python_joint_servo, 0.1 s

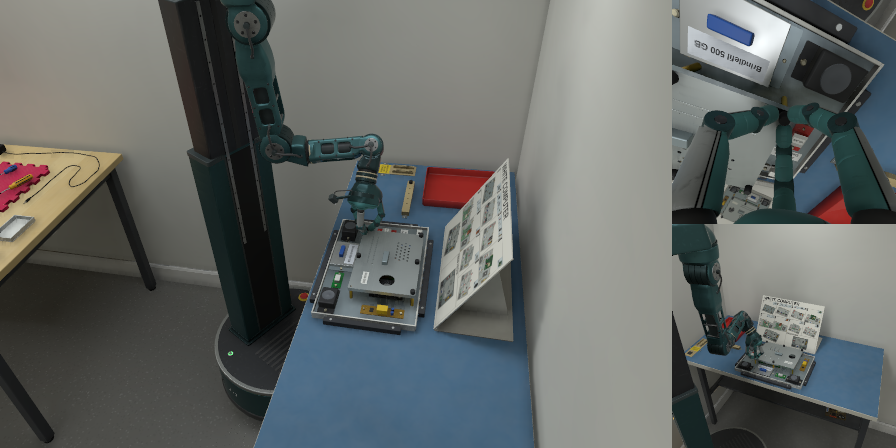R joints -40 -2 96 -39 -104 -79, 328 122 70, 0 1 -100, -40 92 0, 12, tips 0 -15 151, 12 7 151, -12 7 151. Torso joints 825. Base. Camera 1135 -800 1043, -56 55 -62, 73 68 -5
arm.servo_j([-0.702, -0.035, 1.680, -0.683, -1.811, -1.387])
arm.gripper.move(0.012)
arm.move_thumb(0.000, -0.015, 0.151)
arm.move_index(0.012, 0.007, 0.151)
arm.move_middle(-0.012, 0.007, 0.151)
torso.move(0.825)
base.move(0.000, 0.000, 0.000)

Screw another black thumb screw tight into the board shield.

arm.servo_j([-0.704, -0.141, 1.785, -0.674, -1.475, -1.798])
arm.gripper.move(0.015)
arm.move_thumb(0.000, -0.017, 0.151)
arm.move_index(0.011, 0.007, 0.150)
arm.move_middle(-0.014, 0.008, 0.152)
